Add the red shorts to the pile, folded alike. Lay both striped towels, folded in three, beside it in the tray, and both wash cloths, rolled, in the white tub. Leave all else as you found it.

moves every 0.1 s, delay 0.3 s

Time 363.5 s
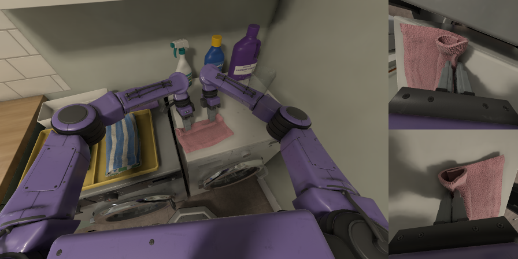C555 R521635362513595472540469414006e569581314 L491635348513595472460531586010e426569304 E495555

hold
hold
R501497500504500502500 L499497500503500502500
R501494501508500503500e518504496 L499493500507500503500
R501490500513500506500e529507493 L499489500513500506500
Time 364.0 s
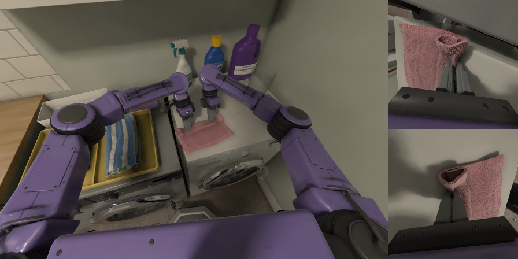C555 R521635362513595472540469414006e569581314 L491635348513595472460531586009e426569304 E495555

R502488499516500508500 L500487498517500508500
R503487496519500509500 L501487495519500509500
R505488493519500509500 L503488492519500509500e492479496
R505490491519500509500 L503491490519500509500
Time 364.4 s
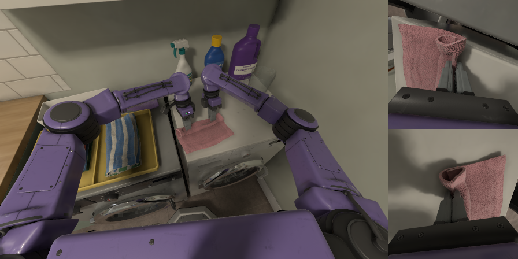C555 R521632362506599486542485410006e577583313 L491632348507599487458515590009e424565303 E495555

R506493489519500509500 L504493489519500509500
R506496488518500508500 L505496487517500509500
R507499487517500507500e533513477 L506499486516500508500
R507501486515500507500 L506500486515500507500
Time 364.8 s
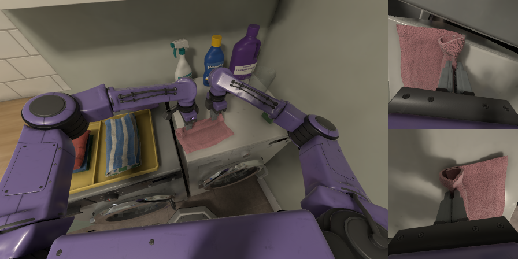C555 R523629359496600508542509410006e591586307 L492629345497600509458491590010e422557302 E495555

R507501487515500507500 L506501487515500507500
R507502487516500507500 L505501487516500507500e515484498
R507502487516500507500 L506502487516500508500e519487499
R507503487517500508500 L505502487517500508500
